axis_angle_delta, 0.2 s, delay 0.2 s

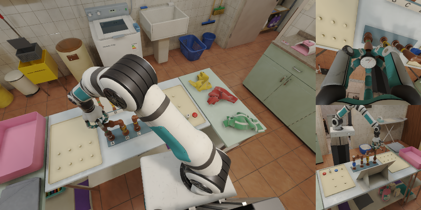R 447 433 261, 0 0 -100, -47 -88 0, 36, tips 0 -24 147, 23 -7 146, 15 21 146, -16 22 147, -26 -8 146. Base. Camera 13 176 977, 56 -12 -82, -20 -98 0

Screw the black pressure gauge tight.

position: 0.0 0.0 0.1; rotation: -0.02 0.02 1.00 2.1; gripper: 3.5; thumb: 0.0 -0.1 0.0; index: 0.1 0.0 0.0; middle: 0.1 0.0 0.0; ring: 0.0 0.1 0.0; little: -0.1 0.0 0.0
